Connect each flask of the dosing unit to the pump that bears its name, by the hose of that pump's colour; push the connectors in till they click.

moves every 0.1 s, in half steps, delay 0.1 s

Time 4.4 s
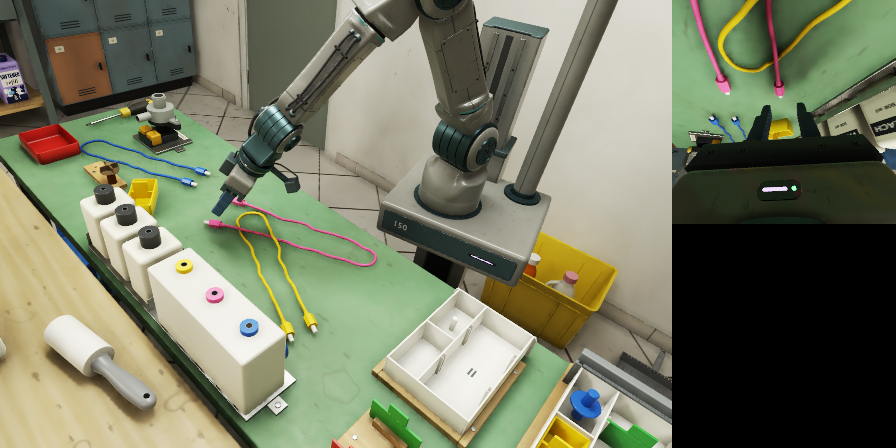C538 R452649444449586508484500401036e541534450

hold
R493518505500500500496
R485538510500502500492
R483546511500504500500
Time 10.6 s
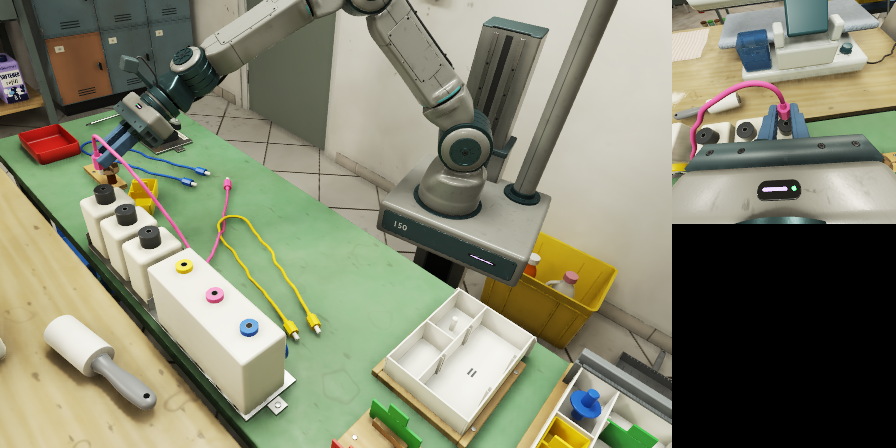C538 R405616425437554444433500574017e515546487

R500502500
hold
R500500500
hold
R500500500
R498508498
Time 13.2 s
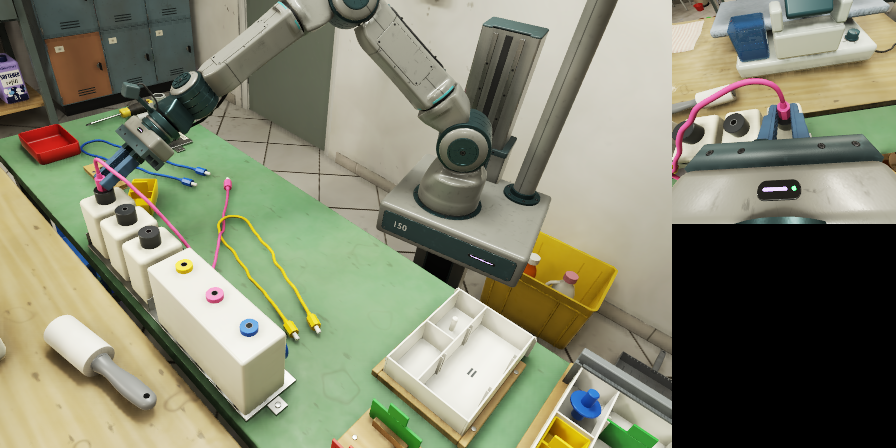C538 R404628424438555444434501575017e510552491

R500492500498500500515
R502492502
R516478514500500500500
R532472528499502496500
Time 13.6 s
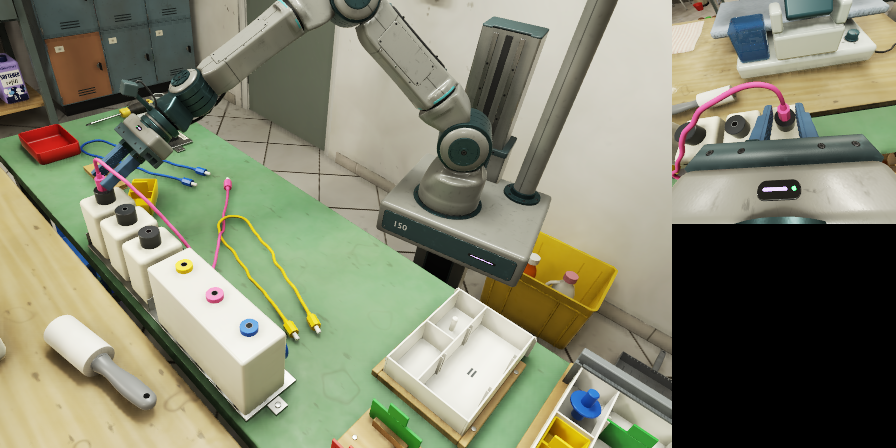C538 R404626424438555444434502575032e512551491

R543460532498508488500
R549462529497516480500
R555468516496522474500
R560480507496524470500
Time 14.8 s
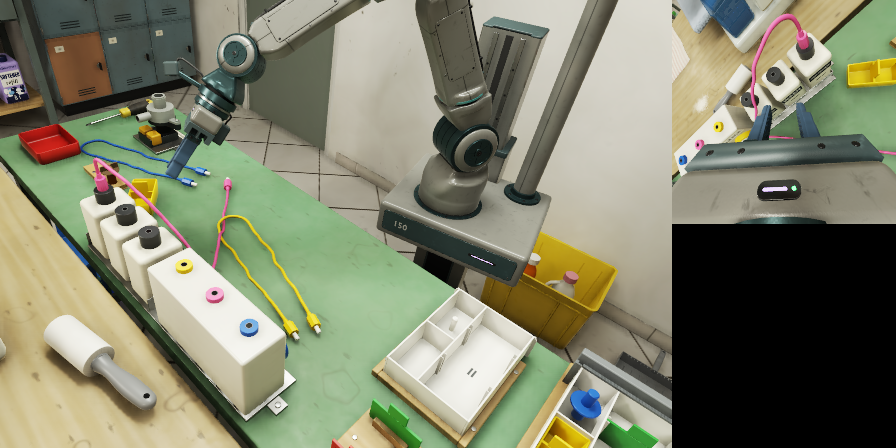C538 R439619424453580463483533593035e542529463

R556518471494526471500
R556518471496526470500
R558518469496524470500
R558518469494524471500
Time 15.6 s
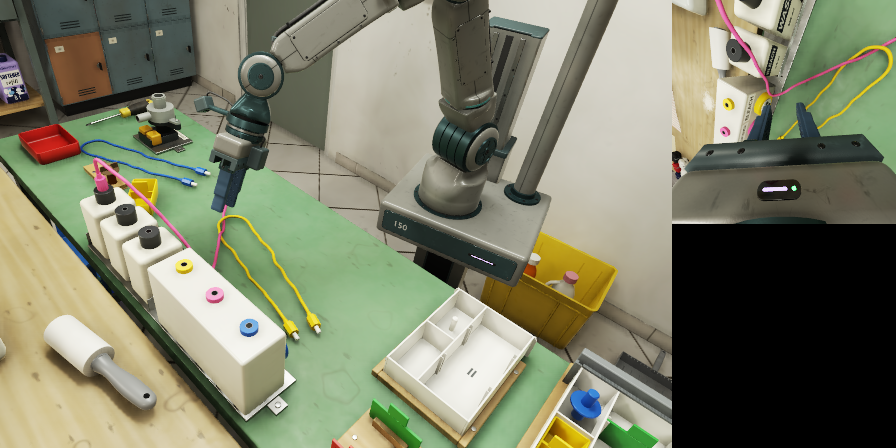C538 R464627411479593469533537587035e548529455

R554522470494524471500
R554524470494524471500
R554526470494524471500
R552528470494524471500
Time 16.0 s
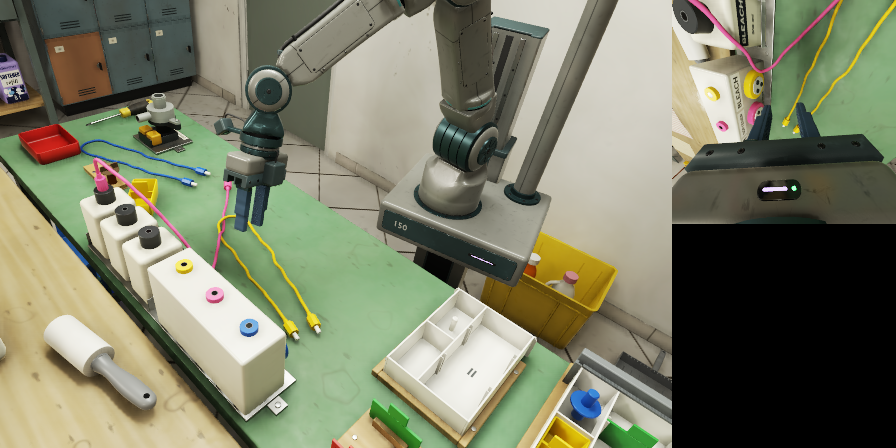C538 R476632405493594468556530577035e548530452

R550530470494524473500
R550532470496524472500
R550534470496524470500
R548534471494522471500
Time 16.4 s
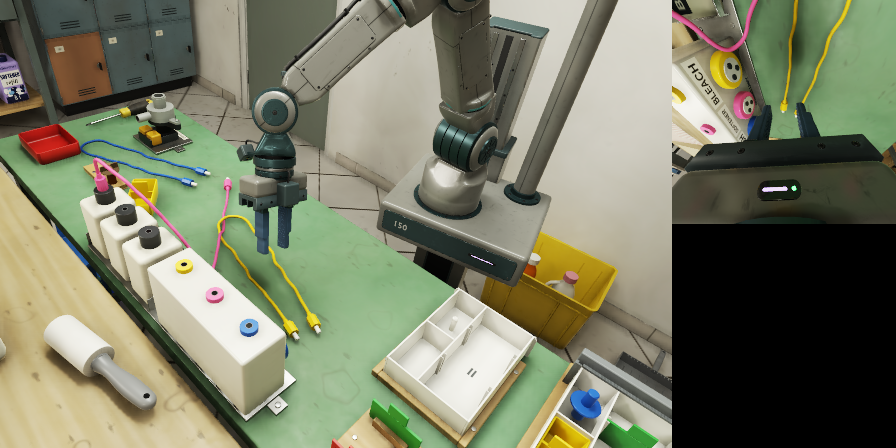C538 R487638398507593464575519564035e547531448

R544536471494522473500
R543534473494522475500
R537534476495518479500
R531530479495514482500
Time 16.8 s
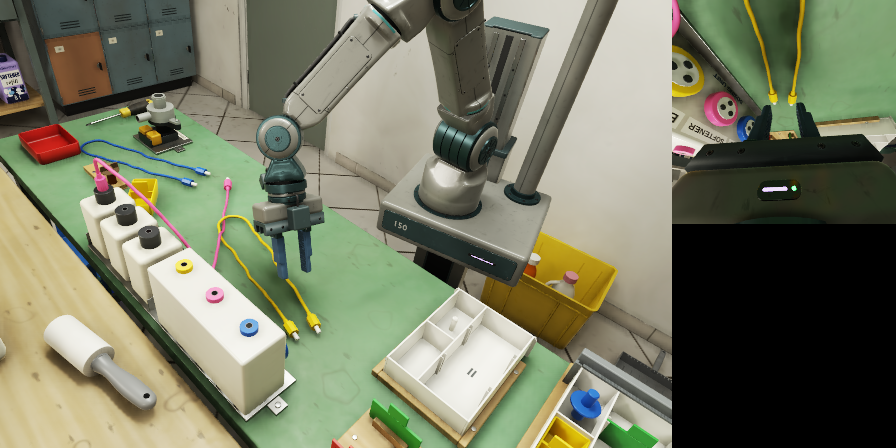C538 R497646392519589458587505549035e543534445

R526524482498508488500
R520518487499504496500
R511512492
R504506497
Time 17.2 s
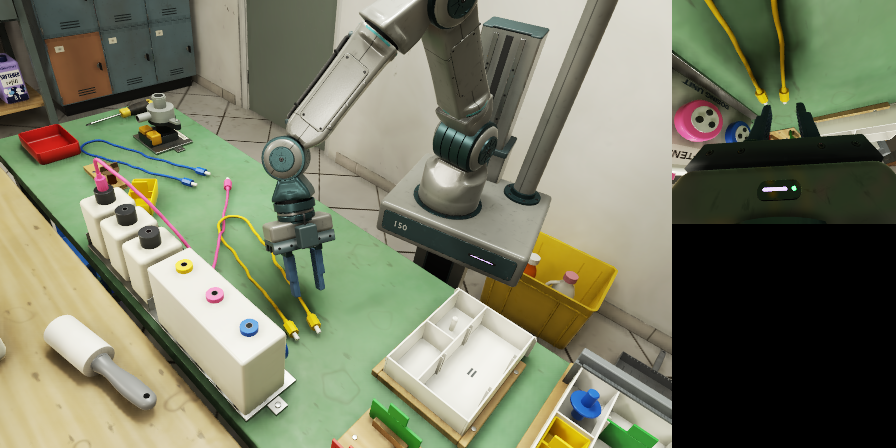C538 R502651389522587456590500544035e542536443

hold
hold
hold
R506520485500502500495
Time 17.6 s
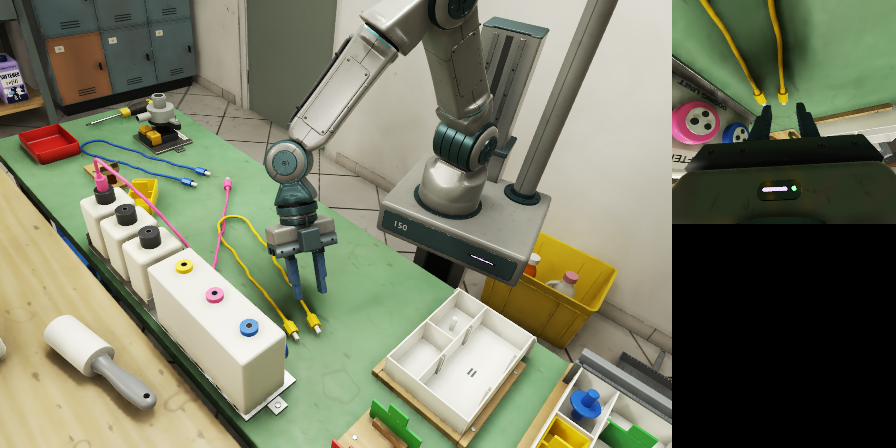C538 R502651388522587456590500544035e542536443

R510540472500504498493
R510548474
R506542485498502500500
R503532495
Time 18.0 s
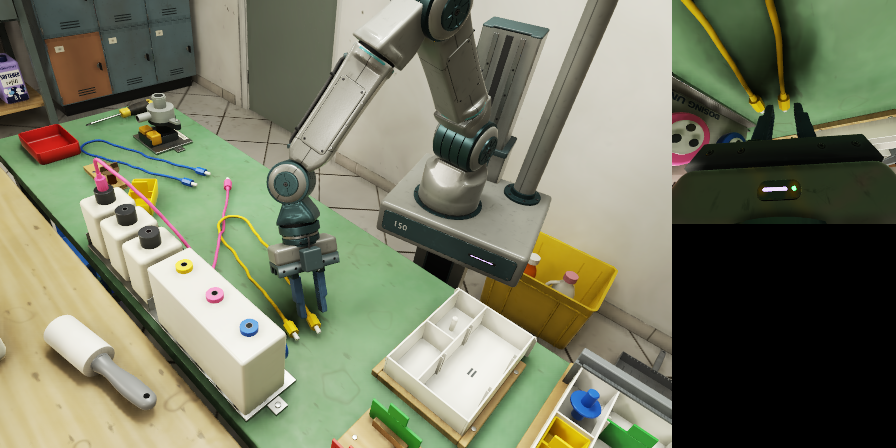C538 R504660384521587455590500543028e538540438

R502524500
R500512500
hold
hold
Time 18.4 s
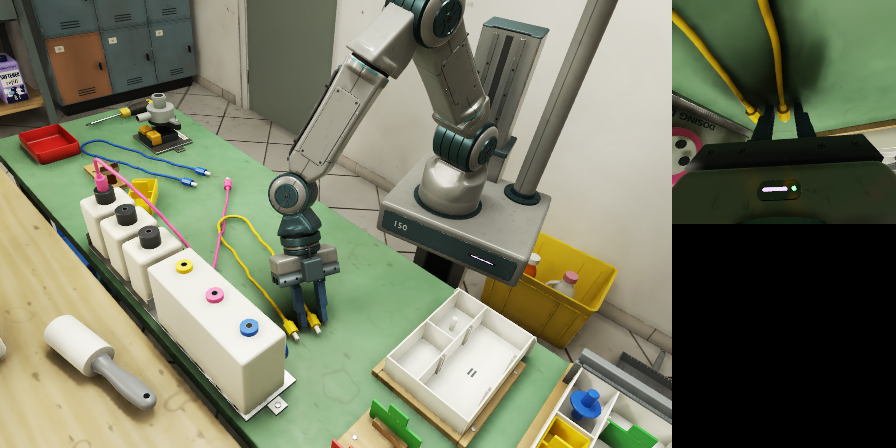C538 R504664384521587455591500542028e536542437

R500500500500500500472
hold
hold
hold
hold
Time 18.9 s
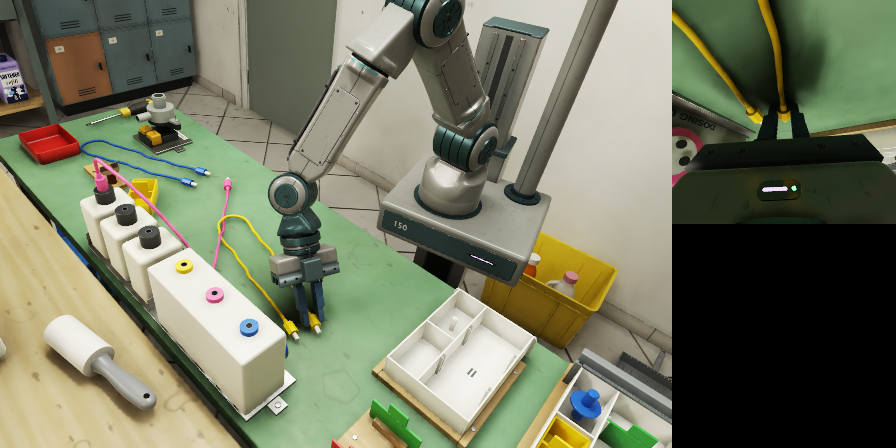C538 R504664384521587455591500542017e536542437

hold
R496470503500500502500
R490442503503498504500
R489434506506490513500
R488440504507482523500
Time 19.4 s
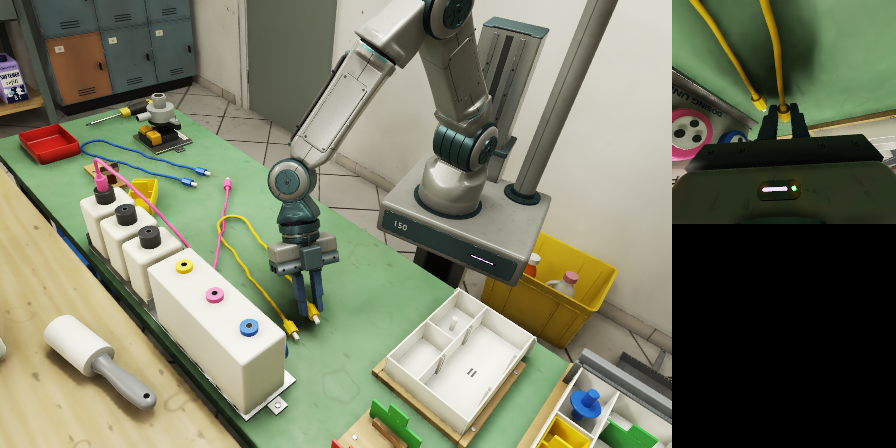C538 R502654384519588457589503545017e542537440

R488442502510478527500
R486442504510478529500
R483444507510478529500
R479446507510478529500
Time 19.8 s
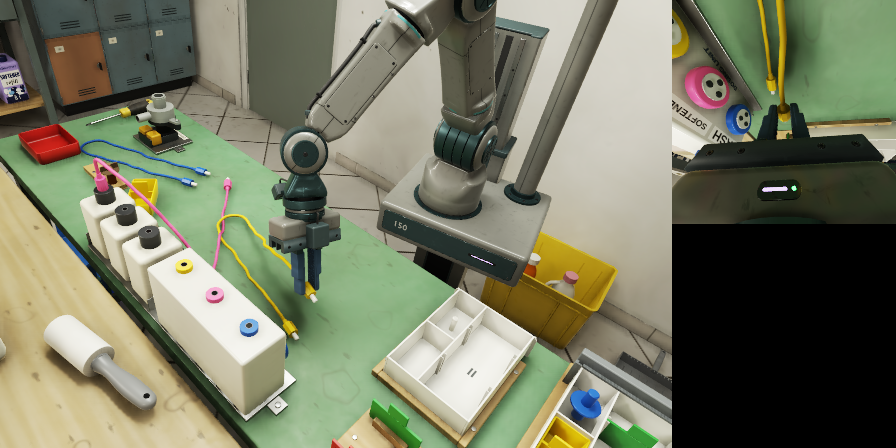C538 R499642385506594465578517560017e552531444

R473448508511480531500
R471450508511478531500
R469452511510478529500
R464454514510478529500
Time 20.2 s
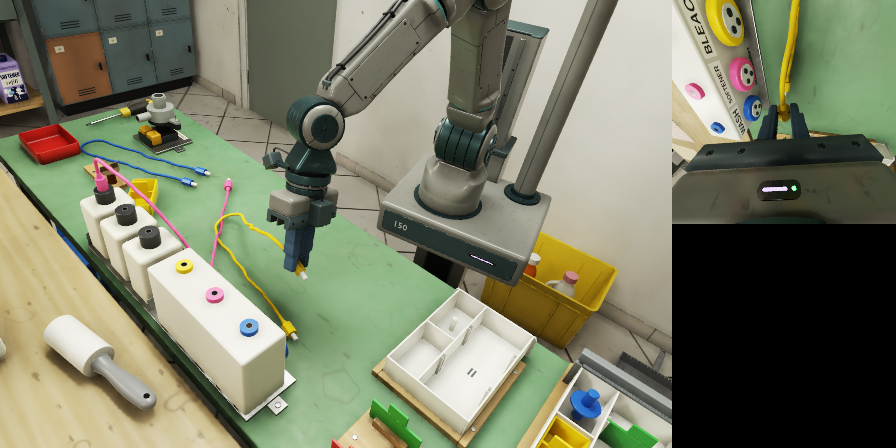C538 R493631387490596472562528574017e559528448

R460458514510478529500
R458462514511478531500
R456468515511478531500
R452470515510480529500
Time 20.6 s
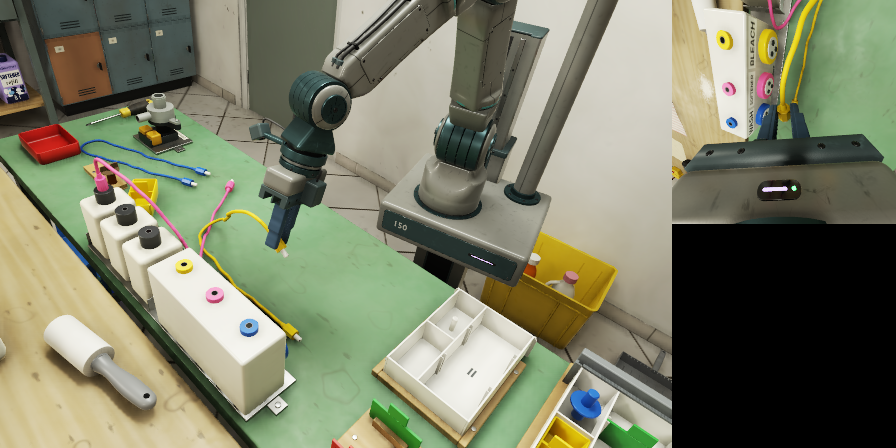C538 R484622390473593476541533585017e562526450

R450476516510480529500
R448478516511478531500
R448480518511478531500
R448484518510478529500
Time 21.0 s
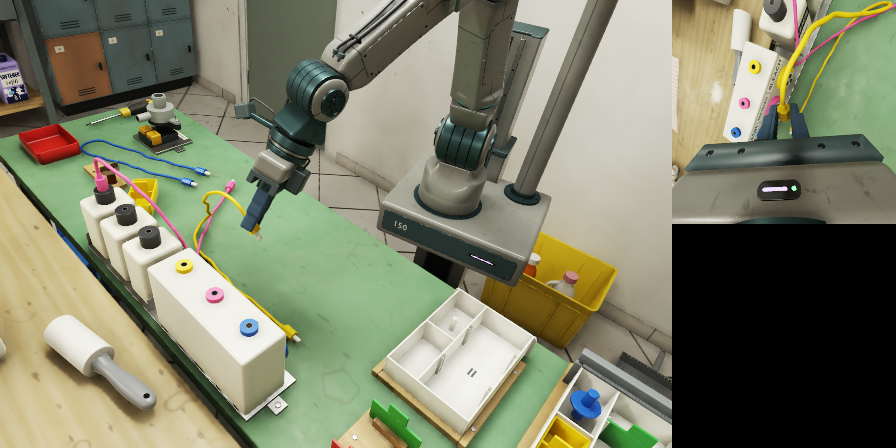C538 R473618394457588478520533592017e562526451

R448486518510478529500
R446486516510478529500
R446486516509478531500
R445488514509478531500
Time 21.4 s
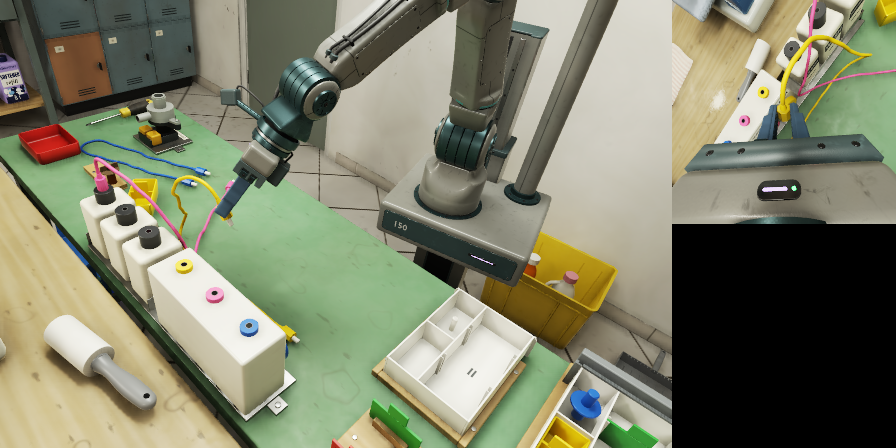C538 R461615397443578475497528596017e560526452

R445488512510478529500
R445488510510478529500
R445490508511478531500
R444494504509478531500
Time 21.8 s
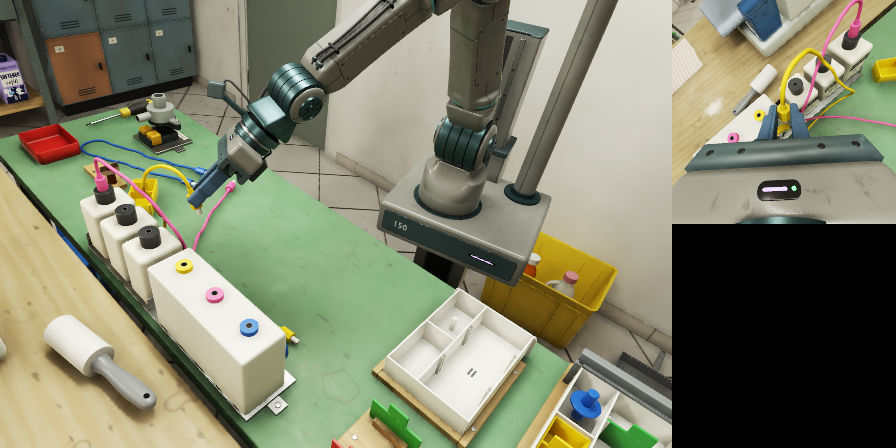C538 R449612399432567470475517595017e556527451

R445498496508480529500
R444500492510480527500
R450508487510482525500
R456514488507484521500
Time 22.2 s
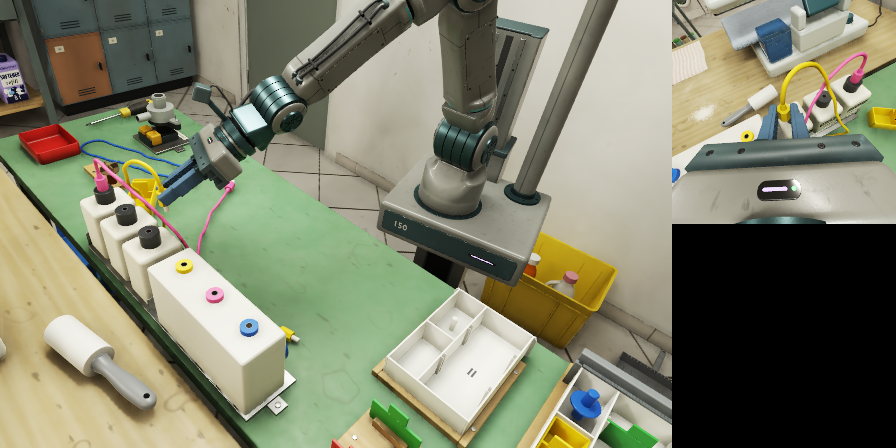C538 R437613398424555464459504591017e549531447

R469524493504490514500
R483530496
R494526499
R498516498
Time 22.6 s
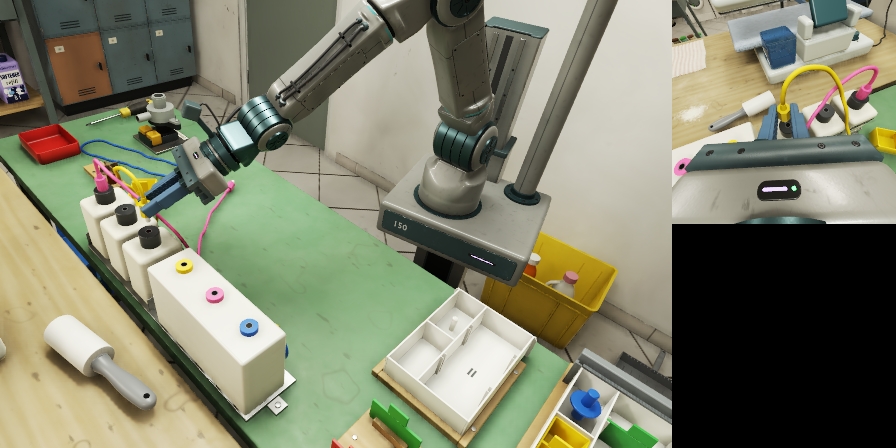C538 R433618397423551461455499589017e544535443

R500508500
hold
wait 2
R498502502
R499506504
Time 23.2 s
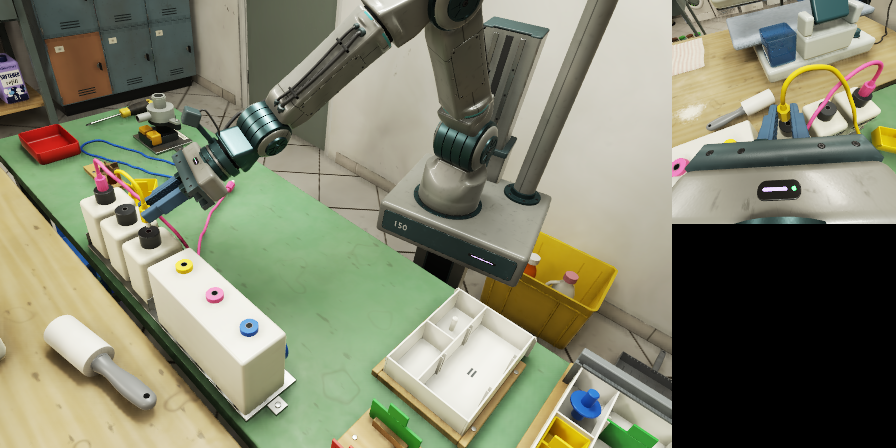C538 R433619397423551461455500589017e543535442

R497506505
R498506502
R498510500
R500516500
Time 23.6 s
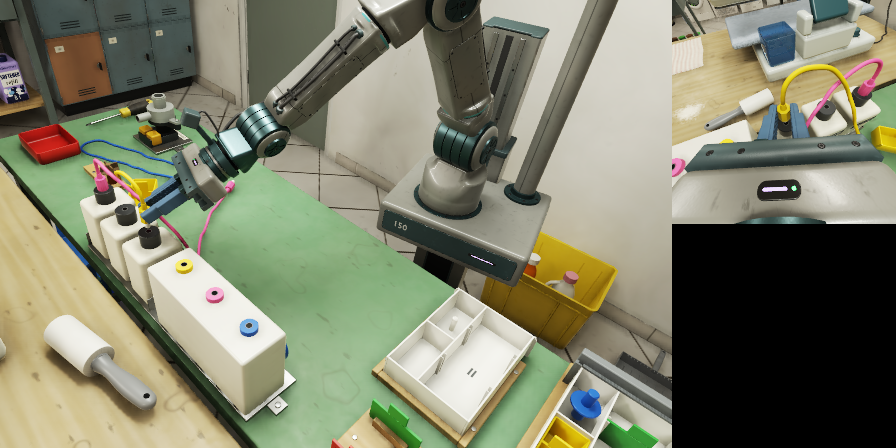C538 R432621397423551461455500589017e542536442

R500518500
R500520500
R500526500
R500536500
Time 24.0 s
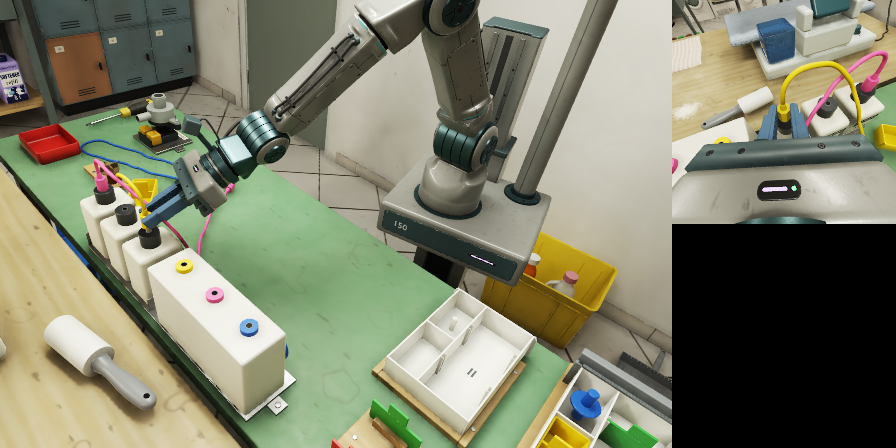C538 R432624397422550461455500589017e541538440

R500548498
R500554498501500496500
R500558498
R500554498
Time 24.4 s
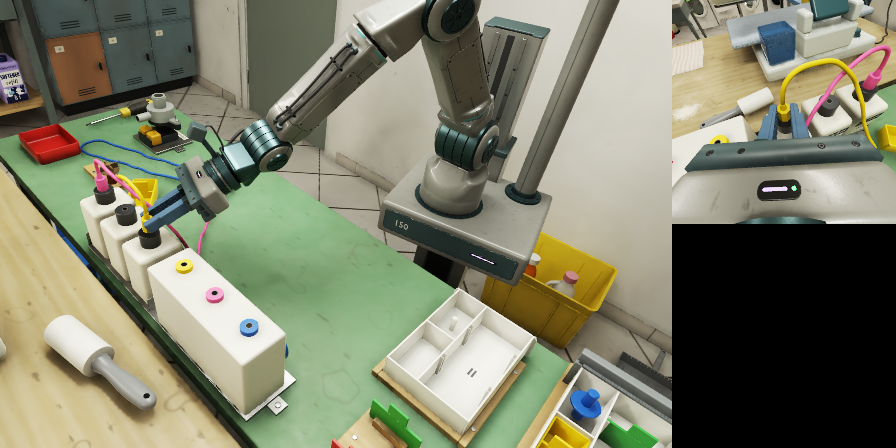C538 R432626398421546460455500589017e540540437

R500532500
R502516500
R502502500
R502492500
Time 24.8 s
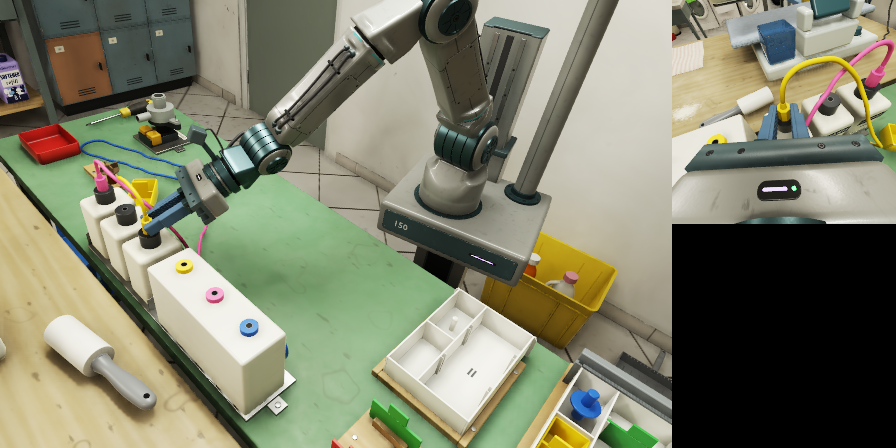C538 R432627398422547460455501589017e540539439

R502490500
hold
R502490500
hold
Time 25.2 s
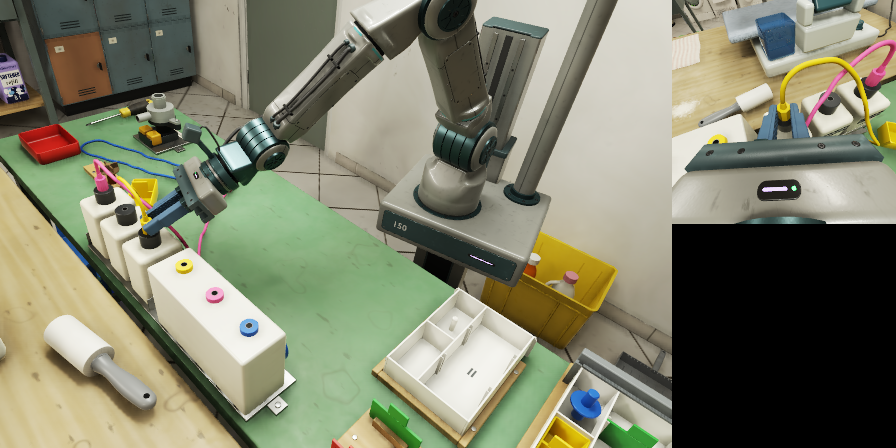C538 R432627397423550461455500589017e540538439

R502490500500500500515
R500492500
R505496503
R520494511
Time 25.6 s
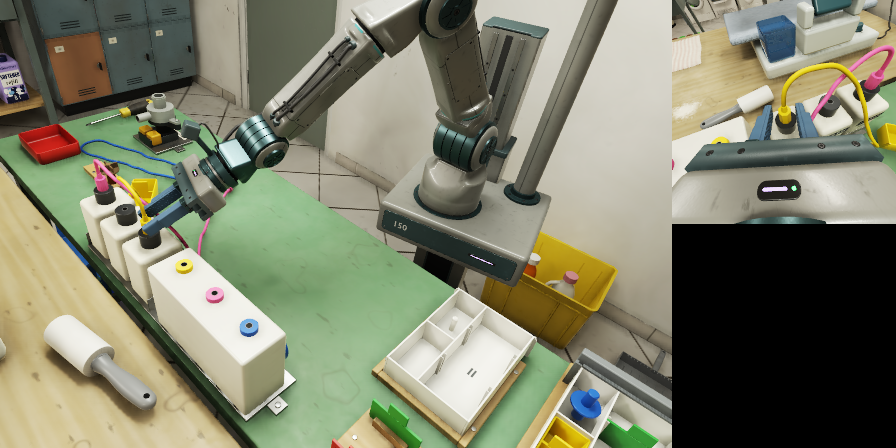C538 R432625397423550461455500589032e541538440

R537474519500502498500
R544466522496508488500
R539472518493514477500
R533482515490516471500
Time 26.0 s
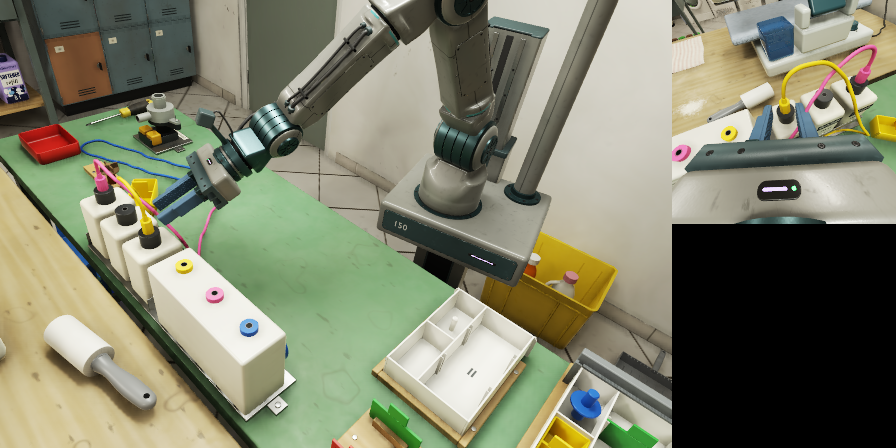C538 R439620401424554463459505591032e548531447

R534486511487518470500
R535490507487520470500
R537496503489518469503
R536504501489518467500
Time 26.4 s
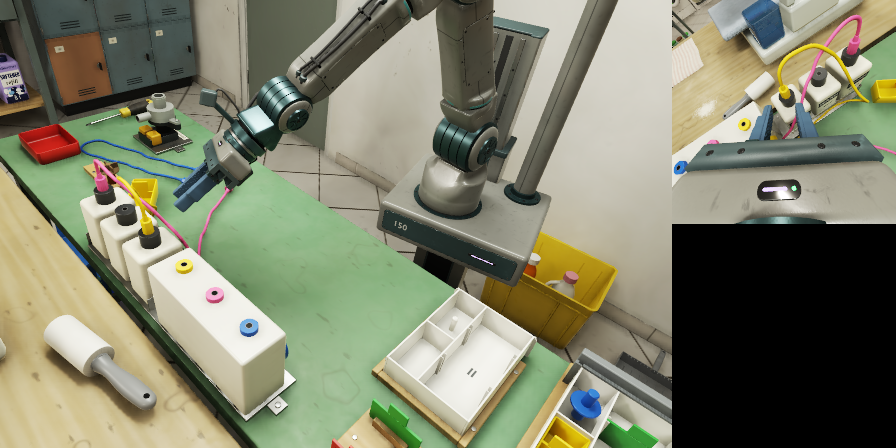C538 R447617403433567467475521595032e551528456

R534510499487518468500
R534516495487518470500
R533518491489518469500
R531522491489518469500
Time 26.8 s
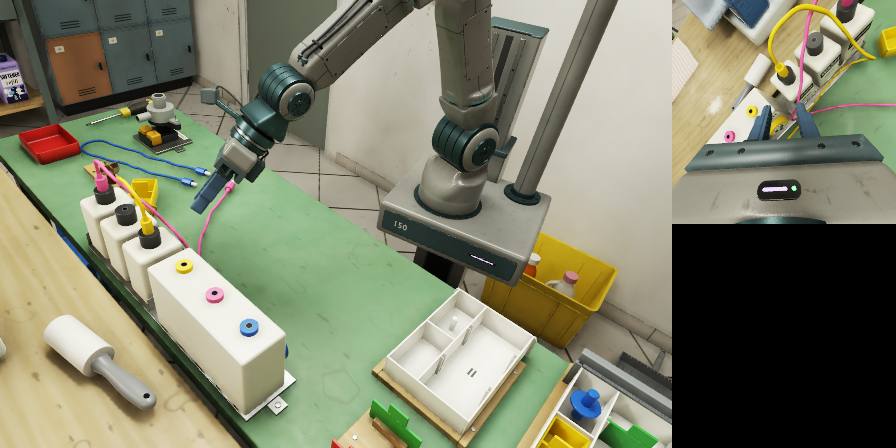C538 R454620402446578469494533594035e550527460

R527524490489518469500
R525526490487518470500
R525526490487518468500
R525526488489518467500
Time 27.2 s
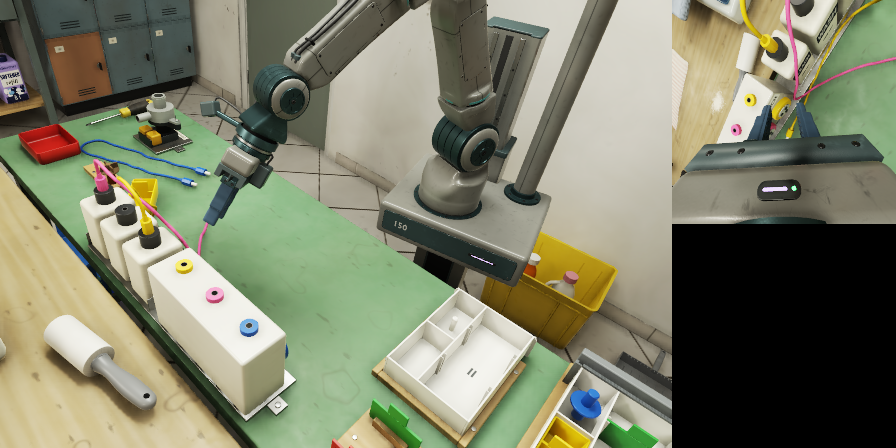C538 R461625400461587469516540590035e546528460

R525528488489518469500
R523528489487518470500
R521526491487520470500
R521528489489518469500
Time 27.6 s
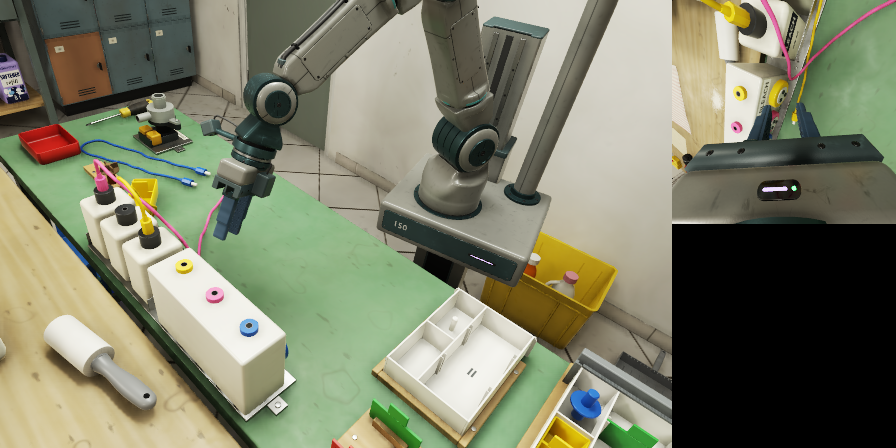C538 R466631398477591465538541583035e541531459

R520530487489518469500
R519530489487518470500
R519528489487518470500
R519530489487518470500
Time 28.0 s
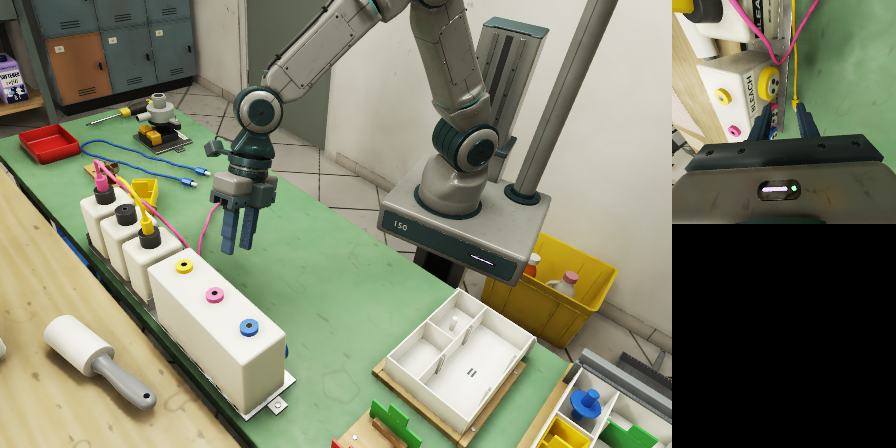C538 R470637395493591460558537573035e534534459

R517530489487518470500
R515528490487518470500e461522510
R515528490490516471500e463522510
R513526490493514477500e469520507
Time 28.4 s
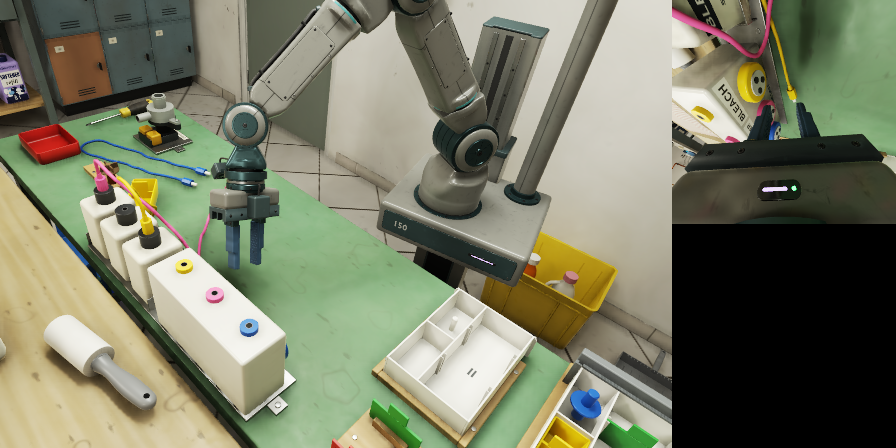C538 R474643393507587452575527561035e527539460

R511526490493512483500e474518504
R511524490494506489500e482514501
R509524493497502496500
R507516495
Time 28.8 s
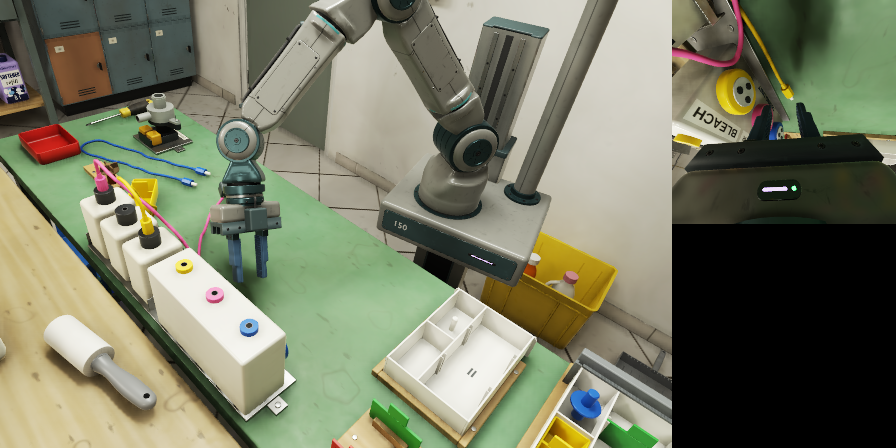C538 R476649391514584447581521554035e522542460

R504508497
hold
hold
hold
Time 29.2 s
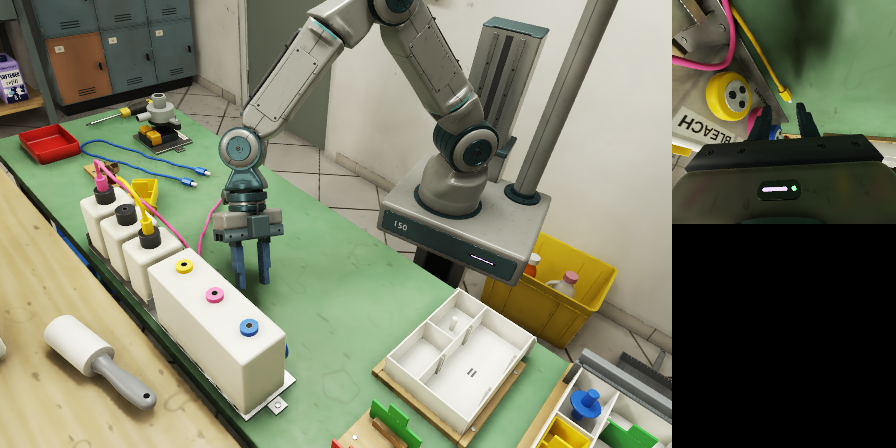C538 R477651390513584447581521554035e522542460

R513518490500498500513
R525536478500496500518
R523544476
R512542484
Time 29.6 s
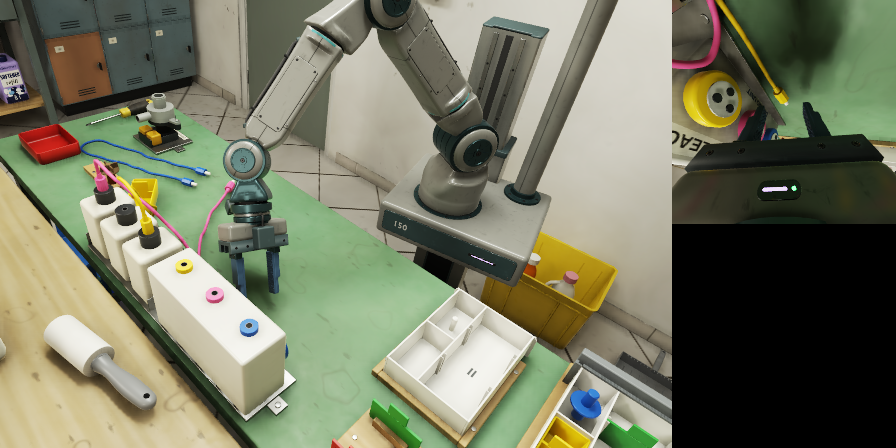C538 R480657387514584448581521556053e520545458

R503534491
R497524496
R498512498
hold
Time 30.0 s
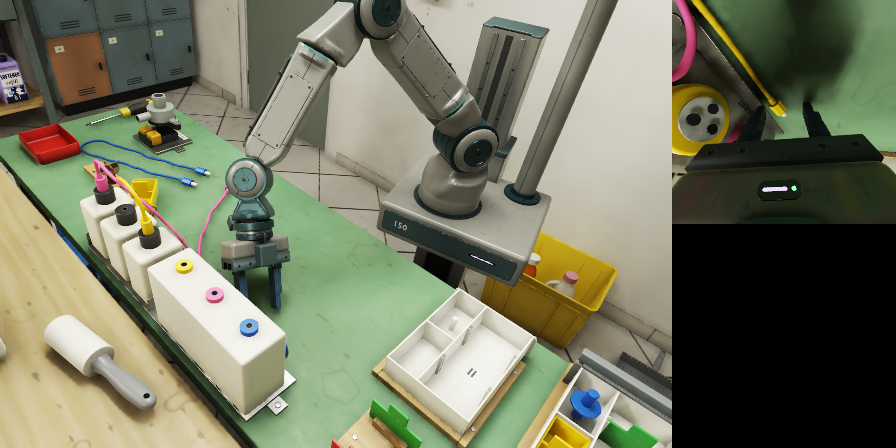C538 R481662386514584448580521556053e517548457

hold
R500500500500500500460
R500500500500500500460
R500500500500500500460
R500500500500498500491
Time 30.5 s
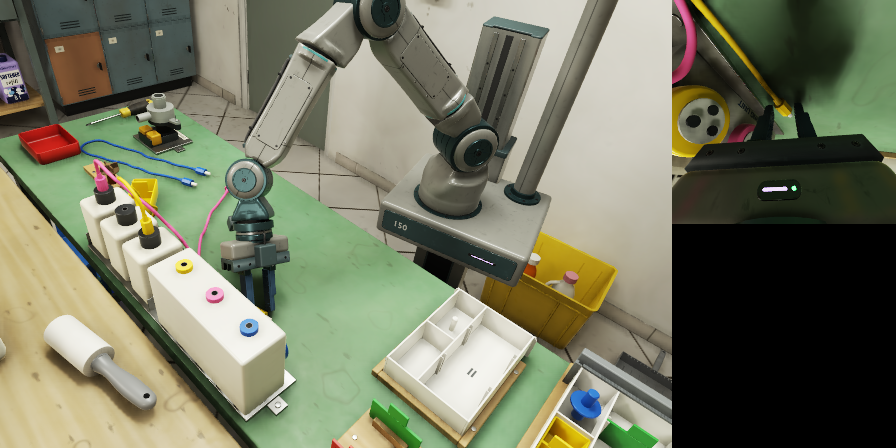C538 R481662386514584448580521556018e517548457

R500500500500500500491
R500500500500500500491
hold
hold
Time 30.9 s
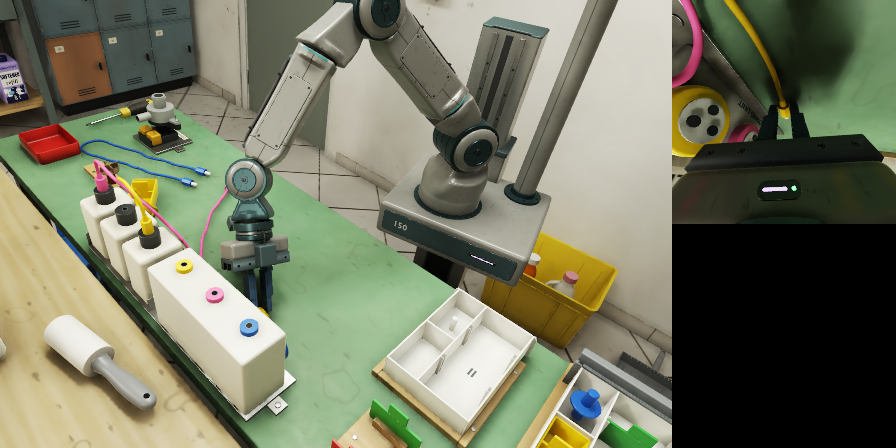C538 R481662386515584448580521556017e517548457

hold
hold
R498472500500500502500
R498446500503498504500
R500442500504492514500
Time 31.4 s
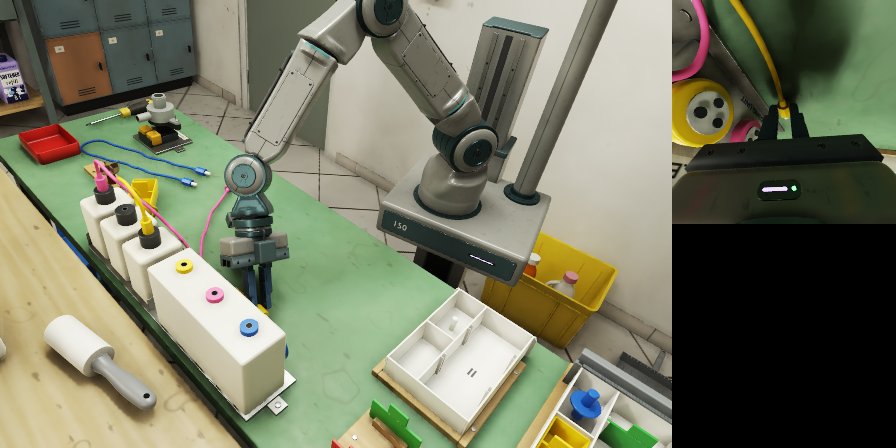C538 R480656386514585448580522557017e520545457

R500452498507486523500
R498456498508484529500
R498458498509484531500
R498460498509482533500
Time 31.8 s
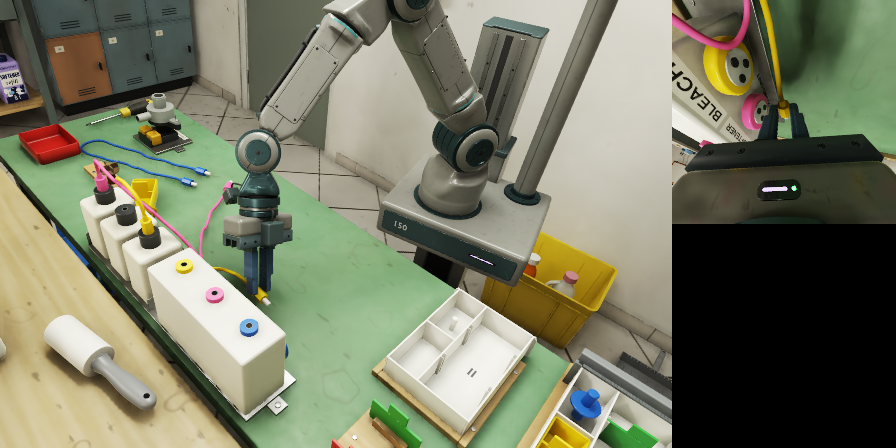C538 R480647386502589454567533566017e530537456

R498460498509482533500
R498458500511482531500
R496458501511482531500
R494460499509482533500
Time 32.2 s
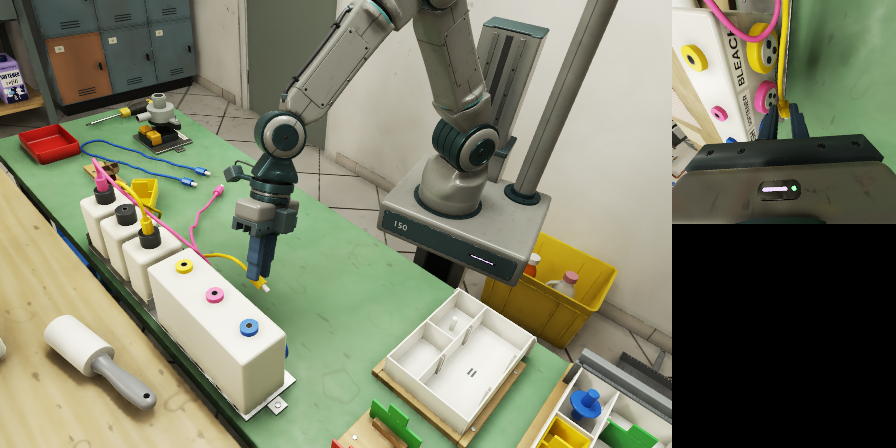C538 R479638385487590460548542577017e541532455

R494460499509484533500
R496460499509484531500
R494460499509482531500
R490462499509482531500
